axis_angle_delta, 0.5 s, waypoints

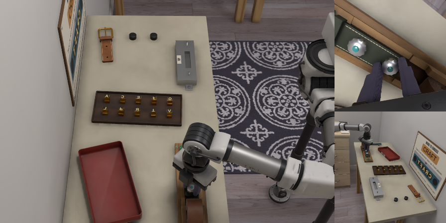R 623 256 823, 0 -1 -100, -71 71 -1, 25. Camera 757 931 1990, -5 -63 -78, -100 5 3

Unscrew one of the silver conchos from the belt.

position: 0.0 0.0 0.0; rotation: 0.00 0.01 1.00 68.7; gripper: 2.1
